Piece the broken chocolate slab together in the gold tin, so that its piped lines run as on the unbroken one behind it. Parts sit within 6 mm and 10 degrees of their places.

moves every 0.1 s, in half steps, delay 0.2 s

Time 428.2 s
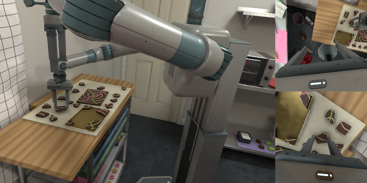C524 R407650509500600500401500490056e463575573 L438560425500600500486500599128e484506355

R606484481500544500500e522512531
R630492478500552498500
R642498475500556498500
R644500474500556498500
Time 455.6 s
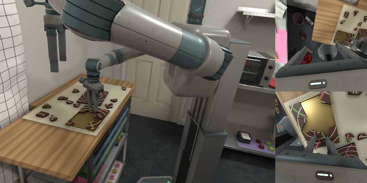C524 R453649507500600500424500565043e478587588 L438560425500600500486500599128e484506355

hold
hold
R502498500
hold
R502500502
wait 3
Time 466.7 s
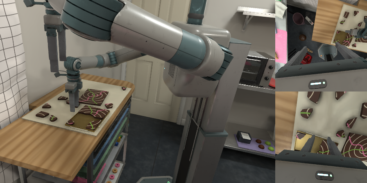C524 R420648501501600500510500600055e468588571 L438560425500600500486500599128e484506355

R370504463501522504500
R389506469501520504500
R414506475501516504500
R437504484501510504500
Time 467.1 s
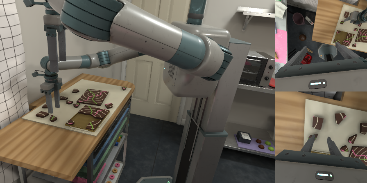C524 R393650494502600500525499597055e459583551 L438560425500600500486500599128e484506355

R462504491501506504500
R481502496
R494500499
hold
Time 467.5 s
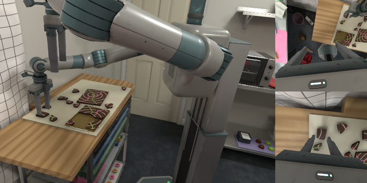C524 R387651492501600500529499596055e456581542 L438560425500600500486500599128e484506355

hold
hold
R502506500
R502516502
R504522501
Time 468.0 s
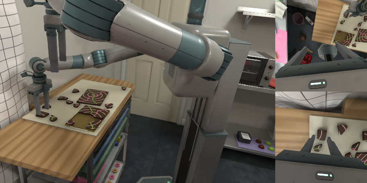C524 R386651492500600501529500596055e456581542 L438560425500600500486500599128e484506355

R504520501
R504514499
R502510500
hold
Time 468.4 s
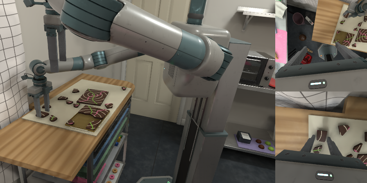C524 R386655492500600501529499596055e456582541 L438560425500600500486500599128e484506355

hold
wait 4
R504496501
hold
hold
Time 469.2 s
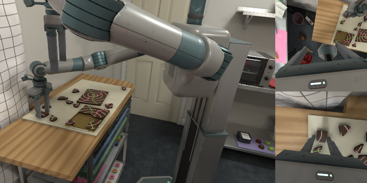C524 R386656492500600501529499596055e456583541 L438560425500600500486500599128e484506355

hold
R502498500500498500484
hold
hold
hold
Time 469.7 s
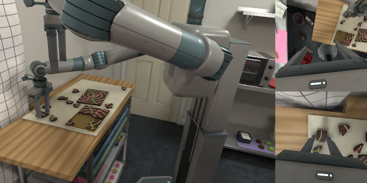C524 R386656492500600501528499596043e456583541 L438560425500600500486500599128e484506355

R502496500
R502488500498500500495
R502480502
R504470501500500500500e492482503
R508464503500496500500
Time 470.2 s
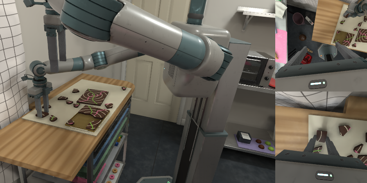C524 R386654492500600500528500596043e456582541 L438560425500600500486500599128e484506355

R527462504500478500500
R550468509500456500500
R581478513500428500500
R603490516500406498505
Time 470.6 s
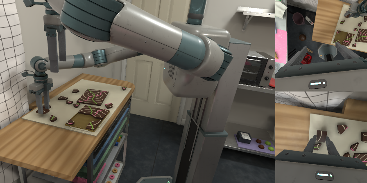C524 R391648493499600500510500599039e456580547 L438560425500600500486500599128e484506355

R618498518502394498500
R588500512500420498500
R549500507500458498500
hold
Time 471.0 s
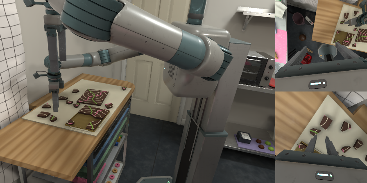C524 R408647495499600500460499591039e462583562 L438559425500600500486500599128e484506355

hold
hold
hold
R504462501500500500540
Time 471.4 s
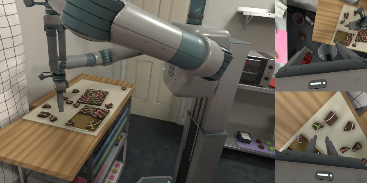C524 R409647496500600500454500589039e462583563 L438560425500600500486500599128e484506355

R502422500500500500540
R500378500500500500540
R502362500500500498540e470424502
R504384499500500500535e472422504
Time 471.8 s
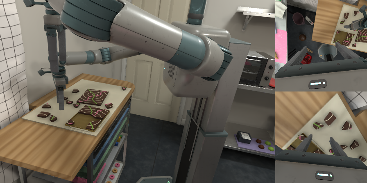C524 R409633496499600500454500589108e460578564 L438560425500600500486500599128e484506355

R504424499e480440503
R504466501
R502486502
hold
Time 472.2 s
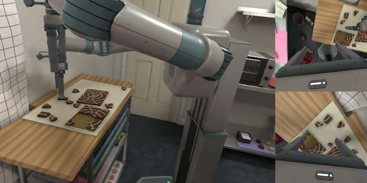C524 R410620496499600500454500589128e457567566 L438560425500600500486500599128e484506355

hold
hold
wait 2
R502498498
R502500498
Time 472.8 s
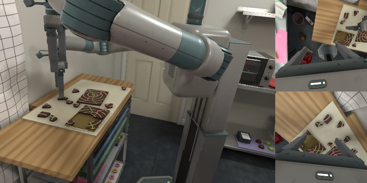C524 R410620496500600500454500589128e457567566 L438560425500600500486500599128e484506355

hold
hold
hold
R498506498500504500460
R490518497500510500460
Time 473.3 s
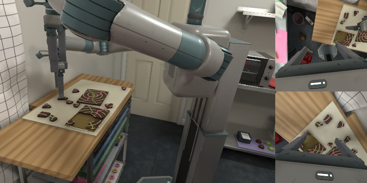C524 R410620495500600500454500589128e457567565 L438560425500600500486500599128e484506355

R471544496500522500460
R453568492500534500460
R438588490500544500500
R432596489500550500500
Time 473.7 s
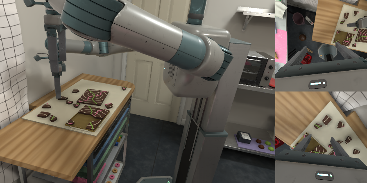C524 R403629495500600500469500595055e456570562 L438560425500600500486500599128e484506355

R436592493500548502500
R445580493500542502500
R459562495500532502500
R469544496501524504500
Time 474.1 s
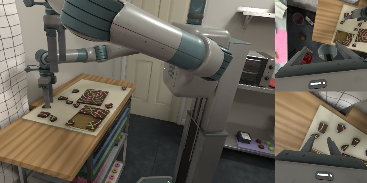C524 R392646493501600500497500600055e456577551 L438560425500600500486500599128e484506355

R481524496501514504500
R492512497500508502500
hold
hold
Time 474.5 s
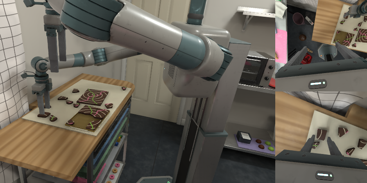C524 R388650492501600500506500600055e455578546 L438560425500600500486500599128e484506355

hold
R502506502
R502514502
R502520502
R502520502500500502500
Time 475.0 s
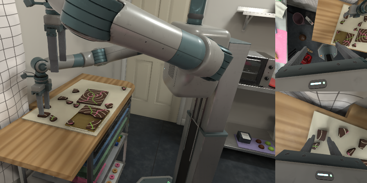C524 R388651492500600500506500600055e455579545 L438560425500600500486500599128e484506355

R502516500
R502510500
hold
hold
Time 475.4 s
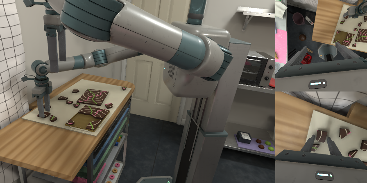C524 R388655493500600500506500600055e456581545 L438560425500600500486500599128e484506355

hold
R504498499500500500484
hold
hold
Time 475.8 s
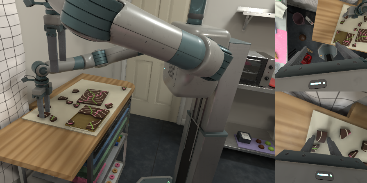C524 R388656493500600500506500600043e456581545 L438560425500600500486500599128e484506355

hold
R502496500500500500496
R502490500
R502480502
R504470501
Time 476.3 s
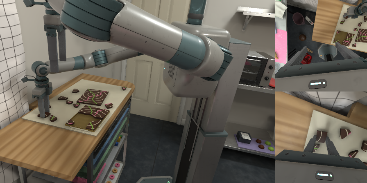C524 R388655492500600500506500600043e456581545 L438560425500600500486500599128e484506355

R510462503500494500500
R531462504500474500500e500484528
R560468508500448500500e507490554
R597480513500418498500
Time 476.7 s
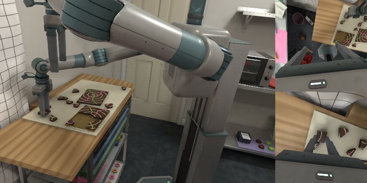C524 R390650493499600500500500600043e456579548 L438560425500600500486500599128e484506355

R628492519500392498500
R644498521500378498500
R644502521500378498500
R632506518501388496500e529498567
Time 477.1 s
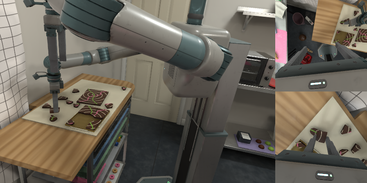C524 R410647496498600500443499582043e461579565 L438560425500600500486500599128e484506355

R615510515501402496500e523494551
R590510510502424498500
R566510507500444498500
R541506505500466498500
